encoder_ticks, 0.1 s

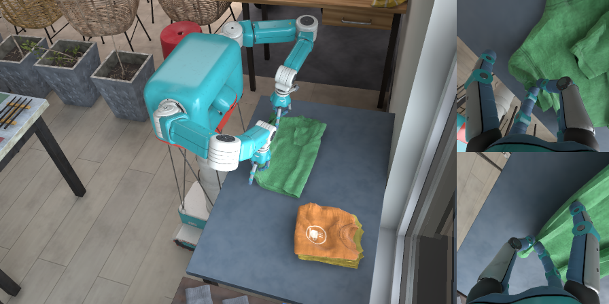R joints 100 49 -106 123 101 -61 84, 313 -155 65, -18 -2 -98, 98 2 -19, 0, tips 0 -3 124, 75 0 122, 0 10 122, -75 0 122. L joints 79 48 -75 126 -85 84 111, 295 127 95, -19 -3 -98, 93 31 -19, 0, tips 0 17 121, 76 0 121, 0 5 123, -76 0 122. Torso joints 413. Base. Camera 791 -1125 1369, -35 57 -74, 91 41 -12
3186,2606,840,3449,3199,1356,3003,0,0,-3,124,75,0,122,0,10,122,-75,0,122,2942,2594,1191,3484,1078,2998,3310,0,0,17,121,76,0,121,0,5,123,-76,0,122,413,0,0,2048

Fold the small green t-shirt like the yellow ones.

3174,2601,849,3408,3243,1335,2952,0,0,27,94,75,0,122,0,-29,83,-75,0,122,2938,2591,1197,3408,1108,3011,3200,0,0,-10,102,75,0,122,0,44,80,-76,0,122,413,0,0,2048
